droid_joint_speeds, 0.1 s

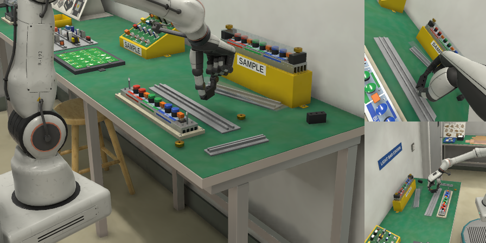R joints 13 1 113 21 39 -59, 616 -47 83, 3 0 -100, 97 25 3, 27, tips 21 34 177, 21 101 178, 9 64 89, -14 61 80, -31 59 72. Torso joints 334. Base. Camera -604 -1176 688, 64 66 -39, 71 -71 -3

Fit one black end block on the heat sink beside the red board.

[-0.66, -0.29, 0.23, -1.17, -0.36, 2.00, 0.91, 0.000, 0.000, 0.000, 0.000, 0.000, 0.000, 0.000, 0.000, 0.000, 0.000, 0.000, 0.000, 0.000, 0.000, 0.000, 0.000, 0.000, 0.000, 0.00]
